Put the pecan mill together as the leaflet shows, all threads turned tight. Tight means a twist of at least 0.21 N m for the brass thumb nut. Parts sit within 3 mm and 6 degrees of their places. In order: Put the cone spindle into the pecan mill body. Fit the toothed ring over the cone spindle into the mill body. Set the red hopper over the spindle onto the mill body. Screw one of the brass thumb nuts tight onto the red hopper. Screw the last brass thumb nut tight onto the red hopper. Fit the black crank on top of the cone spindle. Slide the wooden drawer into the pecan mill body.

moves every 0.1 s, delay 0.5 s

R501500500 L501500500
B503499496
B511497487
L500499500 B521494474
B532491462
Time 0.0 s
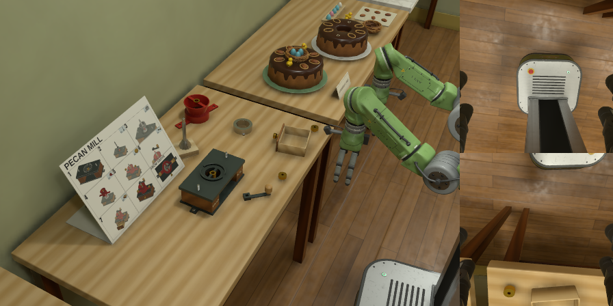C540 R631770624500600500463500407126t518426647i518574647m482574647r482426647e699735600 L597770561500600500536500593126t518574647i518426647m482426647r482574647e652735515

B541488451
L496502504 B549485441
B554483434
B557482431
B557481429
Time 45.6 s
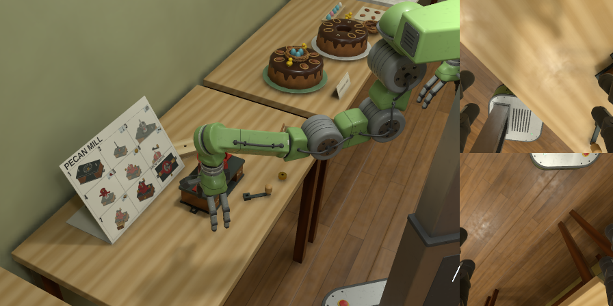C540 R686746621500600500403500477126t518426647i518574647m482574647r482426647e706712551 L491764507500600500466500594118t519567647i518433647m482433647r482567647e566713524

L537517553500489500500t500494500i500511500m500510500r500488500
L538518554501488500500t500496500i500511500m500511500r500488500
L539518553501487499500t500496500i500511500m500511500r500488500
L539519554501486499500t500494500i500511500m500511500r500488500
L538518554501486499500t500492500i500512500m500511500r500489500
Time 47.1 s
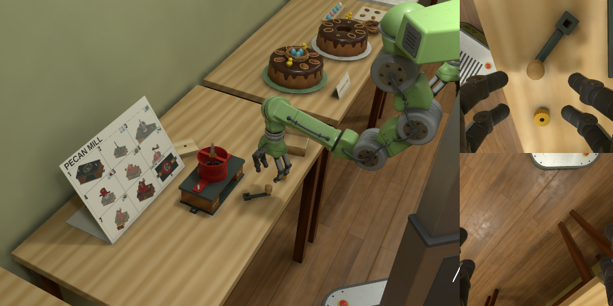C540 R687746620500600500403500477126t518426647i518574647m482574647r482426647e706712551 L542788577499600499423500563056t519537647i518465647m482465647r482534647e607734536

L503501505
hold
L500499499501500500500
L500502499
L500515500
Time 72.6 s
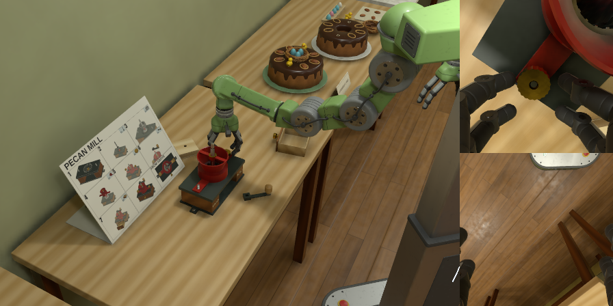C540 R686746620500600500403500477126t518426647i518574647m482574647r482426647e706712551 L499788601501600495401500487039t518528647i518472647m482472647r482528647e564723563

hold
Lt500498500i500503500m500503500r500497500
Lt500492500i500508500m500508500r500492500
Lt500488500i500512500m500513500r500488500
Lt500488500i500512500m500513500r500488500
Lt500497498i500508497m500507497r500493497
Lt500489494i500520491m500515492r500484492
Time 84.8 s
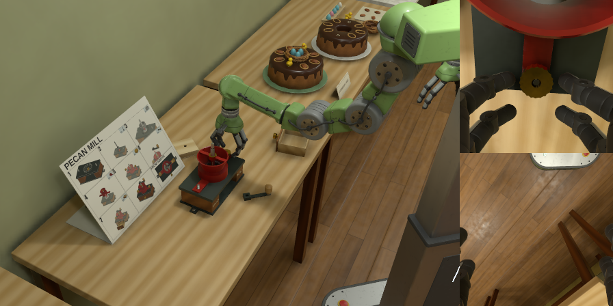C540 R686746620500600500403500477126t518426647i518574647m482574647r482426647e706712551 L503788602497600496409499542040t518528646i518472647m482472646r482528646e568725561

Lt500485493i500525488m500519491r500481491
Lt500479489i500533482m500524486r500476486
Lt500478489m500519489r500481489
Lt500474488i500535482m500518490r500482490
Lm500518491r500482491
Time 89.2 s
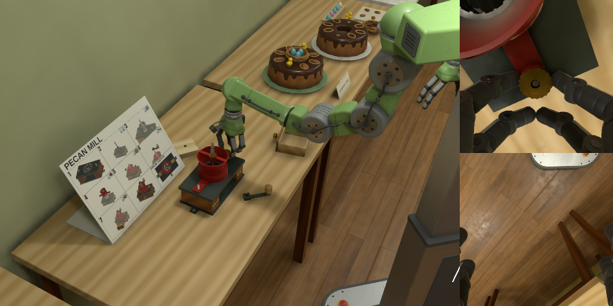C540 R686746620500600500403500477126t518426647i518574647m482574647r482426647e706712551 L504788600496600498444499583030t519523646i518476647m482491642r482509642e571726559

Li500501500
hold
Lm500499500r500501500
hold
hold
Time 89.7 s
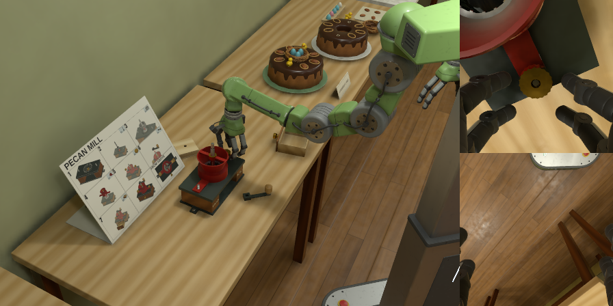C540 R686746620500600500403500477126t518426647i518574647m482574647r482426647e706712551 L504788600496600498444499583046t518531647i518469647m482470647r482530647e571726559

hold
hold
L501500499
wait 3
L503488501t500503500i500497500m500497500r500503500
L506479503
L515481510500499500500
L526491517500498500500i500499500
L537499526500496500500
L545504533500495499500
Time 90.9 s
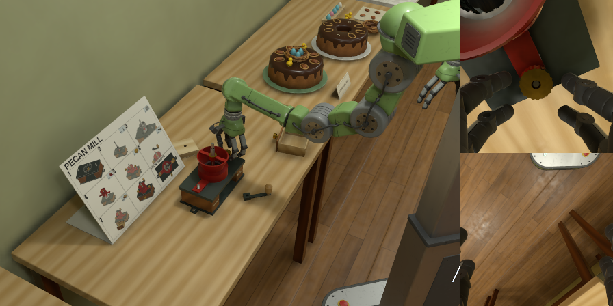C540 R686746620500600500403500477126t518426647i518574647m482574647r482426647e706712551 L504788600496600498444500583046t518531647i518469647m482469647r482531647e572726559

L550507537500493499500
L553508539501492499500
L554508539502491499500
L554508539501491498500
L553507539501491499500
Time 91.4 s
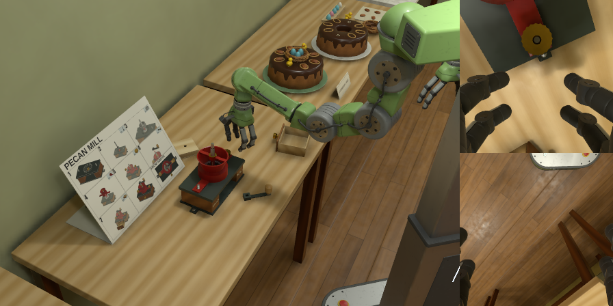C540 R686746620500600500403500477126t518426647i518574647m482574647r482426647e706712551 L517782609495600498441499581051t518534647i518466647m482467647r482533646e579727561

L554507539501491499500
L554507540502491499500
L553508540502492498500
L553508540502492499500
L553507539502491499500
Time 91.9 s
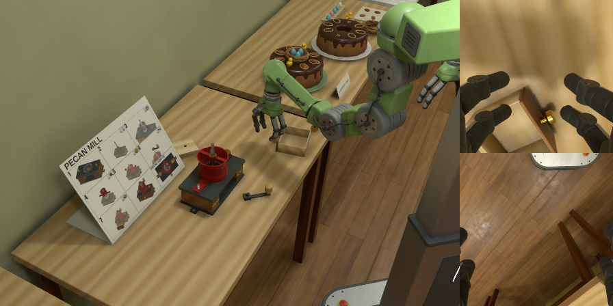C540 R687746620500600500403500477126t518426647i518574647m482574647r482426647e706712551 L544787630497600498429500571051t518534647i518466647m482467647r482533646e589730567

L550506536502493499500
L544506532502495499500
L534505526501497499500
L524503518
L512500509
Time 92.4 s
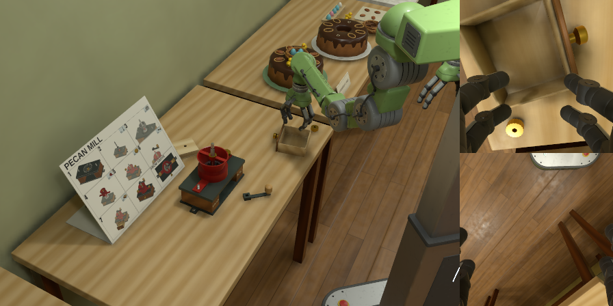C540 R687746620500600500403500477126t518426647i518574647m482574647r482426647e706712551 L573791651498600499419499559051t518534647i518466647m482467647r482533646e596729578

L504499502
L500499499
hold
hold
hold
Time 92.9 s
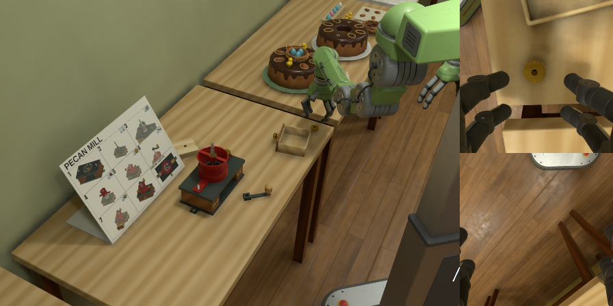C540 R687746620500600500403500477126t518426647i518574647m482574647r482426647e706712551 L592794664499600499415500553051t518534647i518466647m482467647r482533646e602724588

L499500500
L498500500
hold
hold
hold
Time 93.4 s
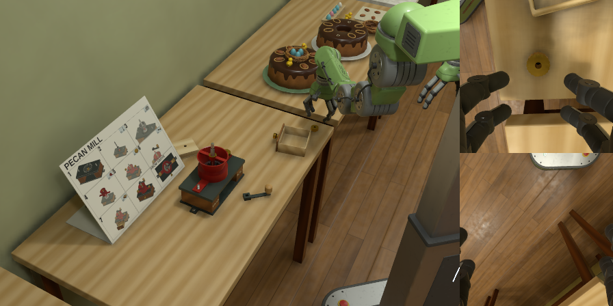C540 R687746620500600500403500477126t518426647i518574647m482574647r482426647e706712551 L592794665500600500415500553051t518534647i518466647m482467647r482533646e602724588

L500514498
L499528498501499500500
L499532498
L500524499
L500514498
hold
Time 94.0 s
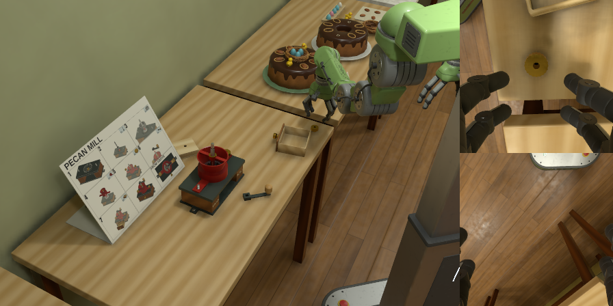C540 R687746620500600500403500477126t518426647i518574647m482574647r482426647e706712551 L591795665500600500415500553051t518534647i518466647m482467647r482533646e601724589

L500499499
hold
Lt500491500i500509500
Lt500486500
Li500509500
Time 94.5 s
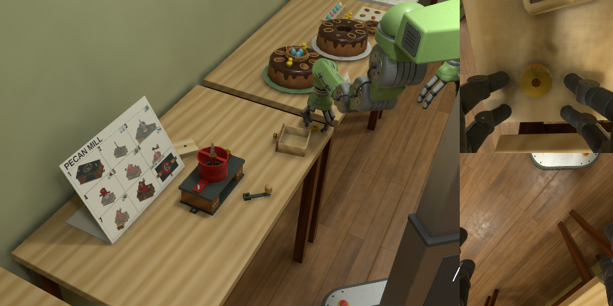C540 R687746620500600500403500477126t518426647i518574647m482574647r482426647e706712551 L591807665500600500415499552051t518534647i518466647m482467647r482533646e601725590

Li500509500
Li500506500
Lt500499500i500505500
Lt500498500i500507499
Lt500497499i500509498
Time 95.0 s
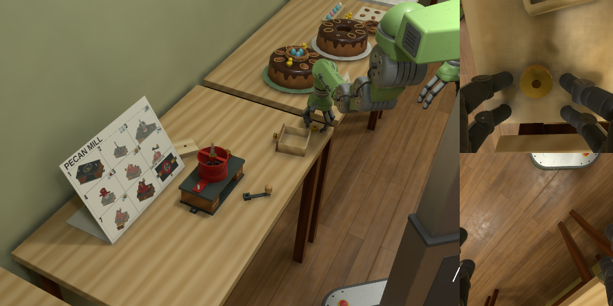C540 R687746620500600500403500477126t518426647i518574647m482574647r482426647e706712551 L591807665500600501415499552031t518522647i518474647m482467647r482533646e601725590

Lt501495499i500510497
Lt501494498i500510497
Lt500492498i500511496
Lt500491497
hold
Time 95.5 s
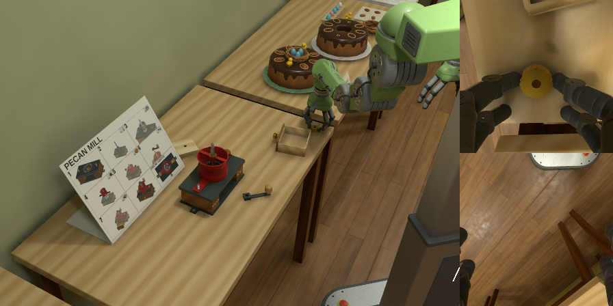C540 R687746620500600500403500477126t518426647i518574647m482574647r482426647e706712551 L591807665500600501415499552026t518521647i518479647m482467647r482533646e601725590

L500498499
L498489497
L495478493500499500500
L485470483500496500500
L475468473500492500500
L465469464500485499500
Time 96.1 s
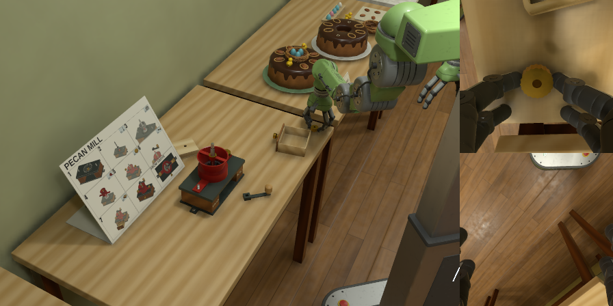C540 R687746620500600500403500477126t518426647i518574647m482574647r482426647e706712551 L591807665500600501415499552024t519520647i518480647m482467647r482533646e601725590

L460473459499478499500
L459477459499473500500
L462481462499471500500
L464483463499470500500
L464483463499470500500
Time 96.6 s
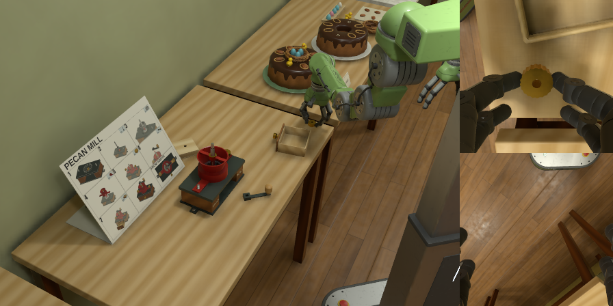C540 R687746620500600500403500477126t518426647i518574647m482574647r482426647e706712551 L583795657500600502411499545024t519520647i518480647m482467647r482533646e598730578

L464483464499470500500
L464483464499470500500
L464484463499470500500
L464483463499470500500
L464483464499470500500
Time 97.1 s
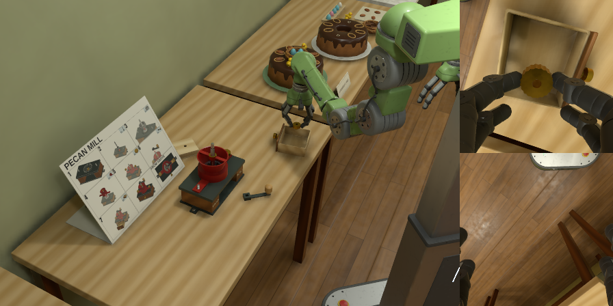C540 R687746620500600500403500477126t518426647i518574647m482574647r482426647e706712551 L563784637500600502400500497024t519520647i518480647m482467647r482533646e594733565

L465483464499470500500
L465483464499470500500
L464483463499470500500
L464483463499470500500
L465483464499471500500
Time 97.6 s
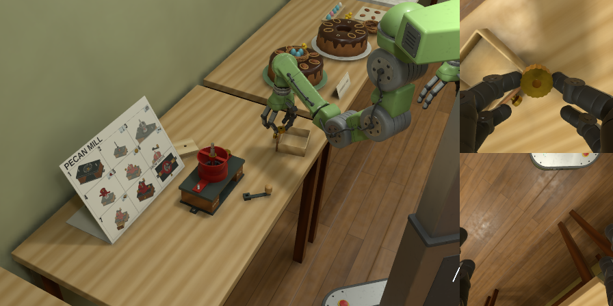C540 R687746620500600500403500477126t518426647i518574647m482574647r482426647e706712551 L544775619500600502416501446024t519520647i518480647m482467647r482533646e589732558

L465483465499471501500
L465482464499471501500
L466482464500471500500
L466483464500471500500
L465484464499471500500
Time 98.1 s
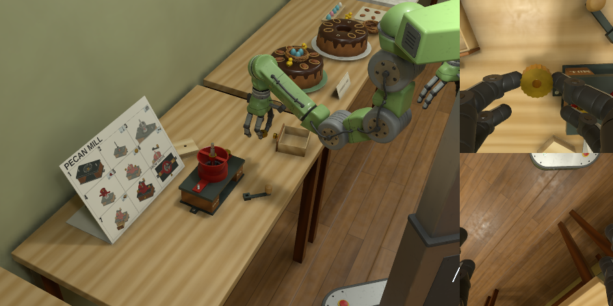C540 R687746620500600500403500477126t518426647i518574647m482574647r482426647e706712551 L525766600500600501456501410024t519520647i518480647m482467647r482533646e581729554

L465484464499471500500
L465485463500471501500
L466486463500471501500
L466489463500471500500
L466492464500471500500
